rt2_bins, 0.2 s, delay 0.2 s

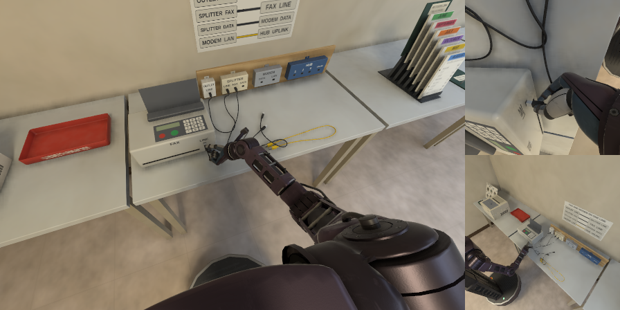R 572 -74 61, 72 69 -8, -10 0 -99, 0, tips 12 31 104, 13 49 106, 5 38 53, -8 36 48, -18 34 43. Base. Head -19 55. Camera 119 -25 656, 54 -18 -82, -32 -95 0

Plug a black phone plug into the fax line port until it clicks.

0 129 128 128 128 128 128 254 128 128 128 128 128 128 128 128 128 128 128 128 128 128 128 128 128 128 128 128
